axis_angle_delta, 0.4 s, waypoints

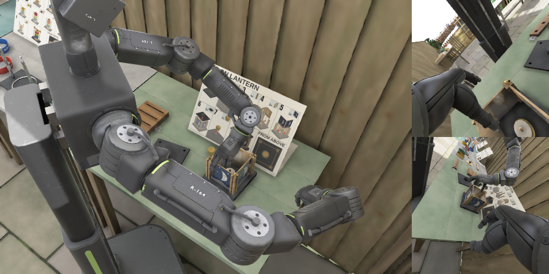R 504 -362 1054, 0 0 -100, -3 100 0, 18, tips 12 17 105, 13 61 105, 5 36 62, -8 33 55, -18 33 50. L 402 -55 959, -5 0 -100, 95 32 -5, 81, tips 12 10 103, 20 -87 105, 6 -89 106, -9 -34 56, -18 -32 53. Base. Camera 18 -743 2020, 27 59 -76, 91 -41 1

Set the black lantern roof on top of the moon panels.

right position: 0.0 0.0 0.0; gripper: 1.8; thumb: 0.0 0.0 0.0; index: 0.0 0.0 0.0; middle: 0.0 0.0 0.0; little: 0.0 0.0 0.0
left position: -2.8 4.5 1.2; rotation: 0.01 -0.07 1.00 8.2; gripper: 5.4; thumb: 0.0 -1.7 0.1; index: 0.0 1.4 0.0; middle: 0.0 1.7 -0.1; ring: 0.0 0.0 0.0; little: 0.0 -0.1 -0.3
